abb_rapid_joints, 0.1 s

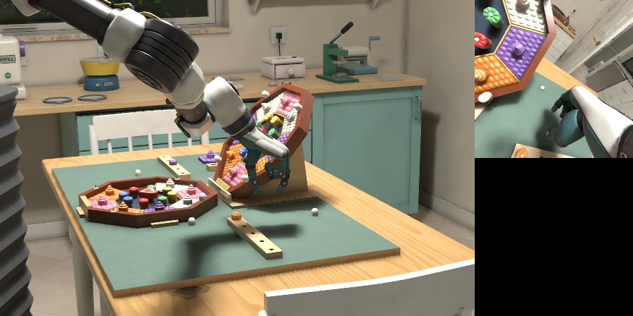R joints -31 63 97 17 -62 99, 290 -612 877, -1 0 -100, 32 -95 0, 20, tips 14 23 124, 15 71 125, 6 44 74, -10 40 66, -21 39 60. Torso joints 446. Base. Camera -1301 -821 1331, 96 17 -24, 17 -99 -2
MoveAbsJ [-30.9,62.7,96.7,17.3,-61.7,98.7], vmax, fine, tool0;
g_MoveTo 19.5;
Set_thumb [14.4,22.8,123.9];
Set_index [15.4,71.0,125.4];
Set_middle [6.3,43.5,74.0];
Set_ring [-9.7,40.2,66.0];
Set_little [-21.3,39.3,59.9];
Set_torso [445.9];
Set_base [0.0,0.0,0.0];

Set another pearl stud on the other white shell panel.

MoveAbsJ [-33.4,68.1,87.7,22.8,-46.1,90.6], vmax, fine, tool0;
g_MoveTo 19.2;
Set_thumb [14.3,23.0,123.9];
Set_index [15.2,70.7,125.3];
Set_middle [6.3,43.6,73.6];
Set_ring [-9.7,40.2,65.6];
Set_little [-21.0,39.3,59.5];
Set_base [0.0,-0.2,0.0];
